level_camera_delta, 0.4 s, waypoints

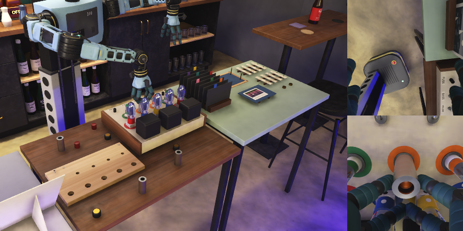R -91 817 1387, 11 99 -7, 76 -4 65, 21, tips 19 -18 130, 19 20 131, -19 6 126, -19 -4 126. L 28 647 1808, 0 100 0, 54 0 -84, 112, tips 19 66 131, 19 -66 131, -19 -66 131, -19 66 131. Base. Camera 952, 4 54 84, 100 -7 0

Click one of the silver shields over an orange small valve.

R500504500500500500507t500495500i500505500m500504500r500495501 L500500500500500500500 B500500500
